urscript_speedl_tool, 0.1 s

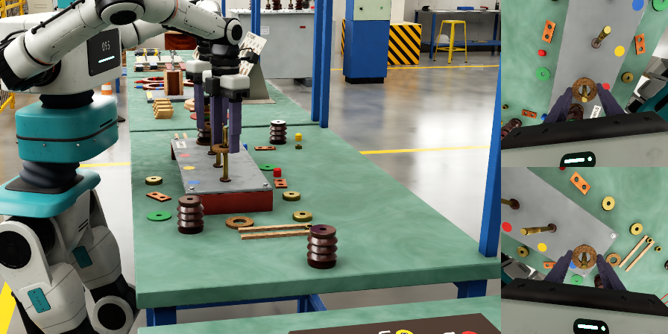R -57 385 1480, -1 100 0, 58 0 -82, 61. L -101 385 1716, 0 100 0, -82 0 -58, 60. Base. Camera 532, 0 28 96, 100 0 0

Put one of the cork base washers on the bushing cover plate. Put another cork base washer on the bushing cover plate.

speedl(in_tool([0.000, 0.001, 0.163, 0.00, 0.00, 0.00]), a=5) # right
rq_move(150) # right
speedl(in_tool([0.001, 0.001, 0.163, 0.00, 0.00, 0.00]), a=5) # left
rq_move(151) # left
set_base([0.000, 0.000, 0.00])
